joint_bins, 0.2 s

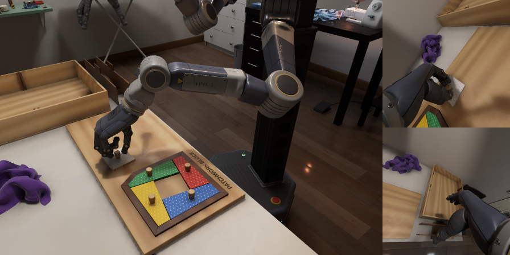R joints -50 85 31 62 -53 -98 7, 582 62 289, 0 0 -100, 100 0 0, 96, tips 15 -12 123, 21 106 124, 4 106 125, -13 107 122, -28 104 102. L joints 59 65 -69 74 57 -65 3, 604 375 46, 0 0 -100, -100 7 0, 19, tips 15 -29 125, 24 -64 126, 6 -63 126, -10 -41 66, -21 -39 59. Torso joints 520. Camera 579 990 506, -23 -80 -56, -96 28 -1

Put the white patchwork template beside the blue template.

128 128 128 128 128 128 128 255 128 128 128 128 128 128 128 128 128 128 128 128 128 128 128 128 126 127 127 127 130 127 28 128 127 128 128 132 128 128 131 128 128 128 128 128 128 128 128
